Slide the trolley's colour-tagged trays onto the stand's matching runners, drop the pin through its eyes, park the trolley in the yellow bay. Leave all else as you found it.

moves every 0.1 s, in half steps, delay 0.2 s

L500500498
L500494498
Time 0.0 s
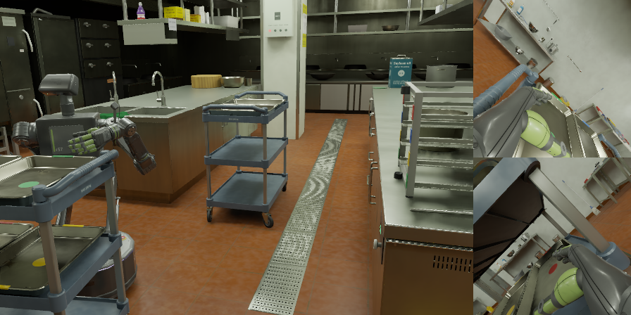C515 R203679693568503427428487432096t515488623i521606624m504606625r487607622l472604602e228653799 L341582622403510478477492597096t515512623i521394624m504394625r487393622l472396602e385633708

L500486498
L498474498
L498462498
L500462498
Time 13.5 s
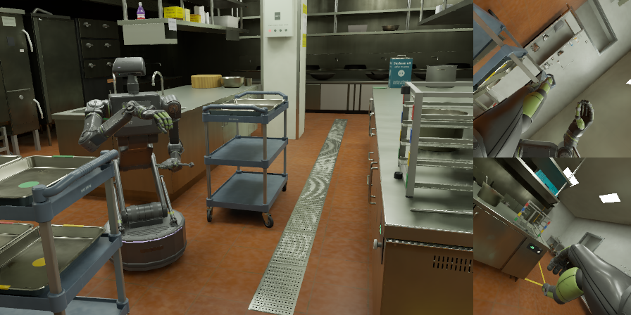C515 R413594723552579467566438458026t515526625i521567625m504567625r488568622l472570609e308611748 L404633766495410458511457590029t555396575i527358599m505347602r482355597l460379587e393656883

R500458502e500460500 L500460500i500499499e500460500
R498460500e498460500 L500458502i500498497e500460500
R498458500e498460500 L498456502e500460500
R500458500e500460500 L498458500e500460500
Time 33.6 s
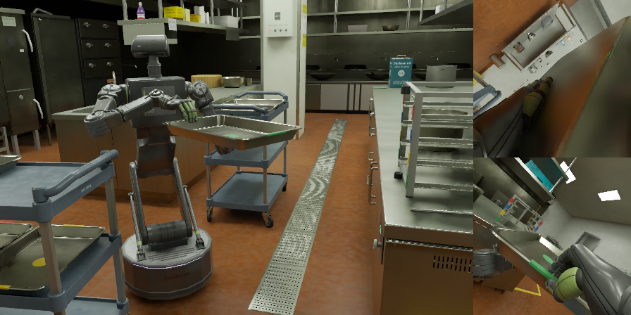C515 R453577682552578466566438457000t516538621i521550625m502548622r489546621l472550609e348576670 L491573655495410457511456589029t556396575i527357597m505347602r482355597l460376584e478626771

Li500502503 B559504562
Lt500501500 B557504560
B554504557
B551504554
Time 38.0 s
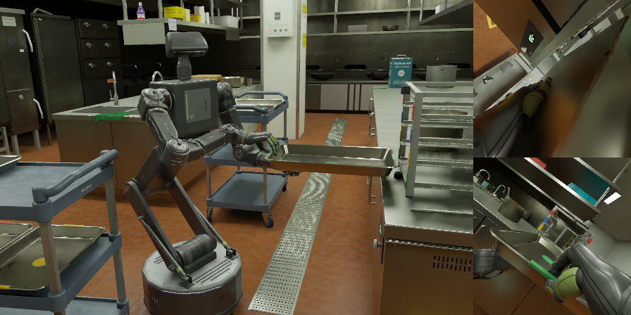C515 R538611664563578495577437493000t516538621i521550625m505549623r489546621l472550609e440595608 L584607658516411458467455583028t554396574i527358598m504348603r482356597l460376584e504628742

Li500501499m500502502
Lt502500500i500500497m500501500
R498498498 Li500499496
R502500496 L502492496t502501500i500499495m500500499
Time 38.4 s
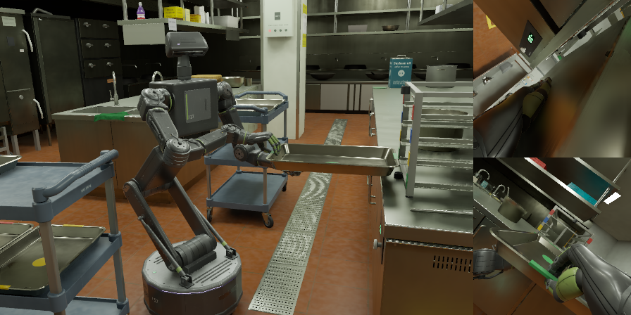C515 R538610664563578495577437493000t516538621i521550625m505549623r489546621l472550609e440594608 L585607657516411458467455583028t553396574i527358598m504348604r482355597l460376584e505628741

R504500496 L506492494t498500501i500500497
R506500496 L506490492496500498500t497500501i500501502m501501500
R506498496 L506490494t500500501i500500503m500501499
R506498496 L506490496t500500501m501501499
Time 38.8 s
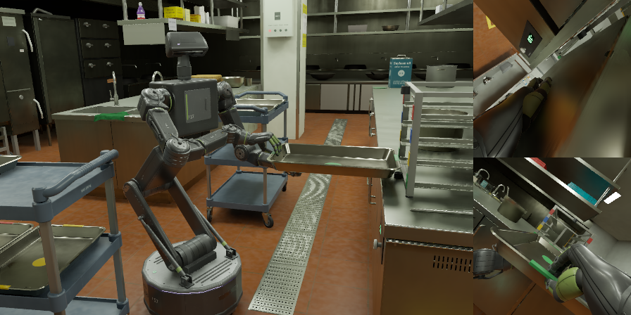C515 R539611663563578495577437493000t516538621i521550625m505549623r489546621l472550609e440594608 L586607657516410458467455583029t553396574i527357594m504347602r482355597l460376584e506627740

R506498498 L506490496t499500501i500501503m501500498
R506498500 L506488496t498500501i500501501m501499497
R506498500 L506490496t497499501i500501501m501499496
R506498498 L506490496t498500501m501498495
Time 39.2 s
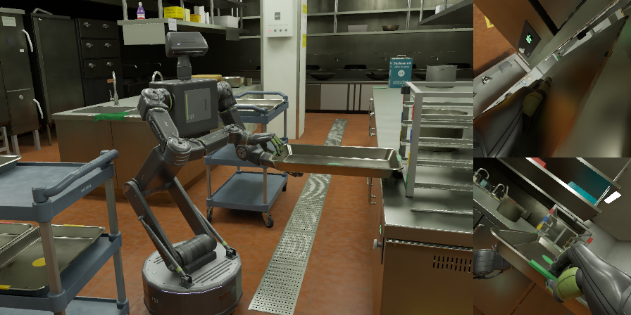C515 R541611662563578495577437493000t516538621i521550625m505549623r489546621l472550609e441594608 L588607656516410459468456584029t553395574i527356596m504346602r482355597l460376584e507626738

R506500498 L506490496m501498495
R506500498 L506490498t499501501i500502503m501500498
R506498498 L506490498m500500501
R506498498 L508490496t498500501i500503504m500503505r501502502
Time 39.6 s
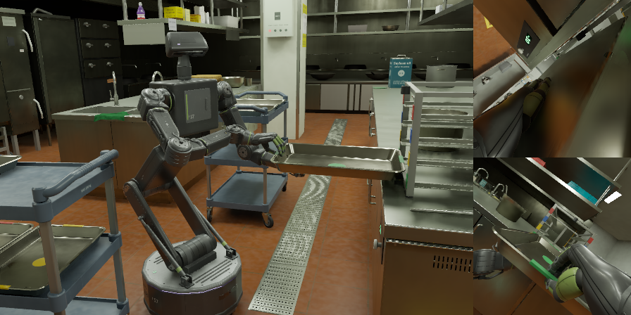C515 R543611661563578495577437492000t516538621i521550625m505549623r489546620l472550609e442594609 L590607655516410459468456584030t552395574i527355594m505344596r482353596l460376584e509625737

R506498500 L506490496t497500502r501503502
R502498500t500528487i497470480m500493495r500496497 L502490498m500502504
Lm500501502
Li501503503r501502502
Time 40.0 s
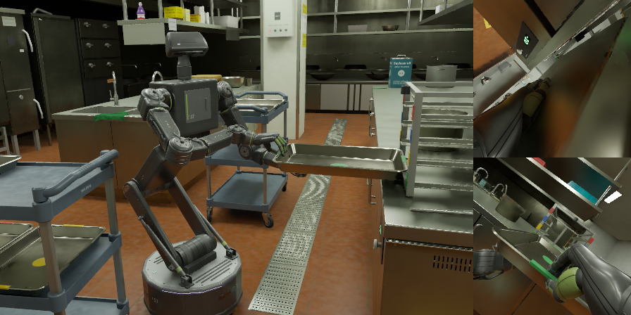C515 R545611661563578495577437492000t516538621i521550625m505549623r489546620l472550609e443593609 L592607654516410459467456584029t551395574i526355595m505345600r482354596l460376584e511624736

Rr501497498 Lt499500501m500502503r501504504
R498500500 L498490500i501504504m500503503
R506500500 L506490500i501504505
R516498497 L516488497t500501501m500501501r500502503
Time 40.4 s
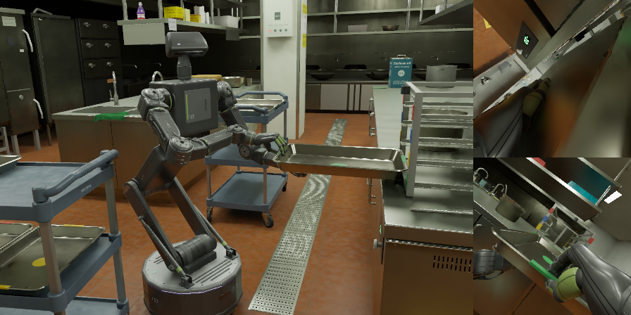C515 R545611661563578495577437492000t516538621i521550625m505549622r488546620l472550609e443593609 L592607654516410459468456584029t550395574i526356596m504345601r483356597l460376584e511624736

R532498494498500500500e522486505 L532488492t501501501i501504504m500502502
R544498490 L544488490496500496500r500501502
R547498485 L547490487t502501500m499502503r500503504
R545500486 L539496488r499502503
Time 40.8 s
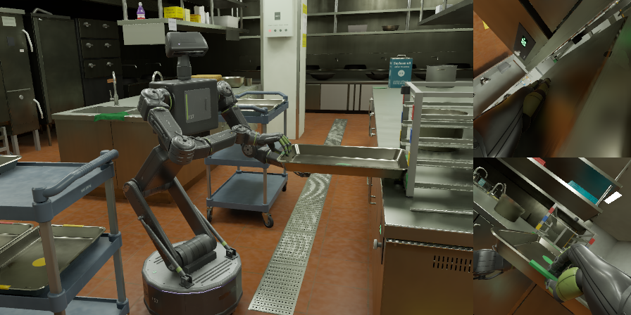C515 R551611660563577495577437493000t516538621i521550625m505549622r488546620l472550609e445592610 L597607653516410459467456584028t551395575i527357597m505347602r483356598l460376584e515621733

R535504488 L520508493r499501502
R528504491 L492516500i500504504m499501501r499500501
R533502488 L462524508i499504504
R543500486500502500500e531486516 L443528517t502500500i499502503r499500500
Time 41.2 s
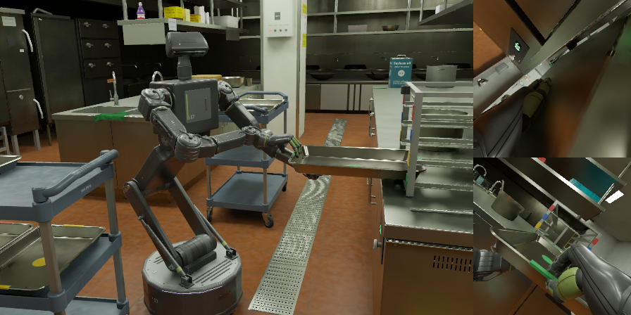C515 R560612657563578495577437493000t516537622i521550624m505549622r488546620l472550609e450591613 L605608651515410460467457584029t552395574i528357597m504346602r483356599l460376584e527609725

R557498481498504500500e539480522 L427524526500498502500i499499500m500500499r500499499
R567498478498504502500 L415516529t503500500i499497497m501499499r500500499
R573496476500504502500 L405512529i499497497r500500499
R575496474500504502500 L402510531r500499498
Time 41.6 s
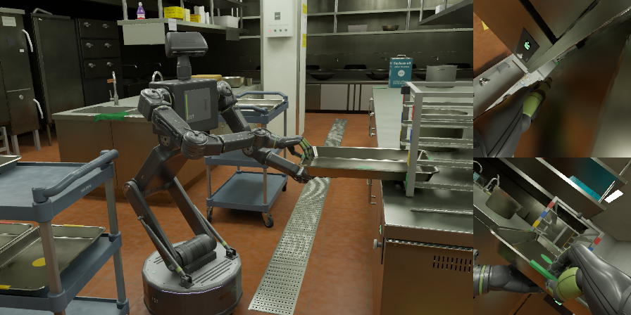C515 R572613653563577493577436492000t516537622i521549624m505549622r488547620l472550609e456589616 L591614655515409460466458584027t554396575i527359600m504348603r482356599l460376584e515620731

R561498479500506502500 L398512533498498498500t501500500
R543496484 L398512533t500500499r500499499
R522496491e521482517 L398510531t499500500m500500499e410518545
Re510482503 L396510532t499500500e417510553
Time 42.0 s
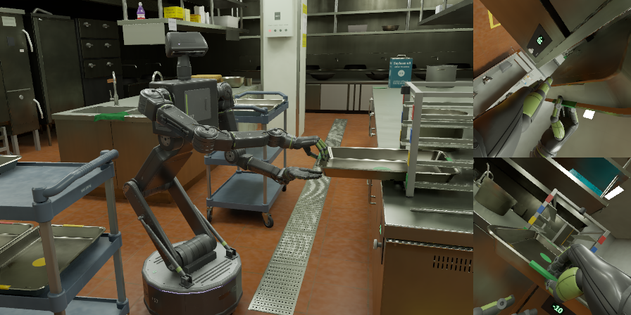C515 R587613649563578492577437489000t515537622i521549624m505549622r488547620l472550609e466586625 L570617662516409461465458584030t556396574i526356597m504346602r482355597l460376584e493632742

L398510533m500500499e423504556
L400512531500498498500e429498554
L402512531e433492552
R498498500498502502500 L409510529t501500500m500500501e438488545
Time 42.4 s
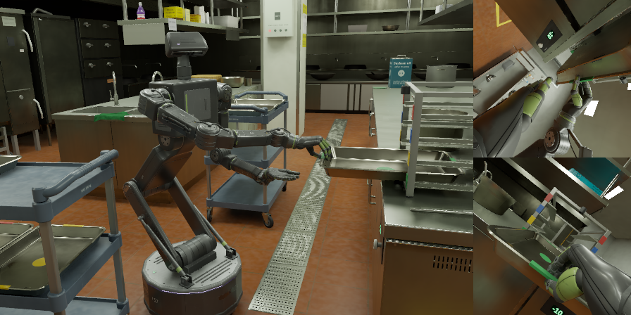C515 R588613648563577492577437489000t515537622i521549624m505549622r488547620l472550609e468583627 L550620669516409461465458584030t556396574i526356597m504347601r482355597l460376584e474634753

L431506522498500500500t500499500e458490534
L455504514e473494521
L478502507e488496509
Rt502529486i497472481 Le498498502
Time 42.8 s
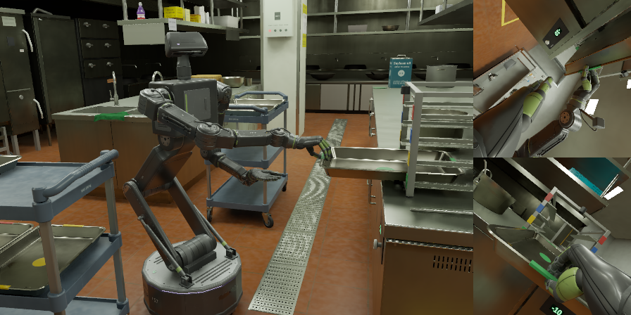C515 R588613648563577491577437489000t515537622i521549624m505549622r488547620l472550609e468583627 L530623675517409461464458583030t556396574i526356597m504346602r482355597l460376584e460632763

L498498498
hold
hold
hold
hold
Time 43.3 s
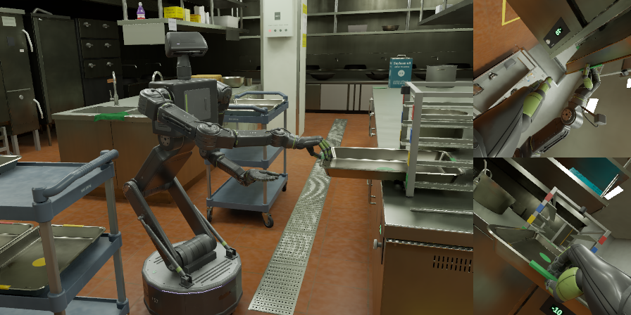C515 R589613648563577491577437489000t515537622i521549624m505549622r488547620l472550609e468583627 L529623675516409461464458584029t555396574i526356597m504347602r482355597l460376584e459632764

R498498502 L496496502
hold
L498498500
R498498500
hold
B502501500
B509503500
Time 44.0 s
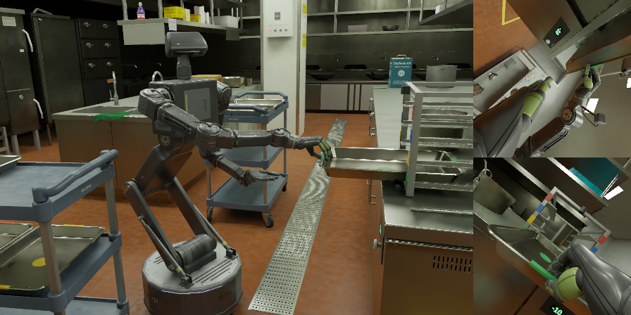C515 R589613648563577491577437489000t515537622i521549624m505549622r488547620l472550609e468584628 L529623676516409461464458584029t555396574i526356597m504347602r482355597l460376584e459632764

B519507500
R504502496500500502500 B530512500
B539515500
B547518500
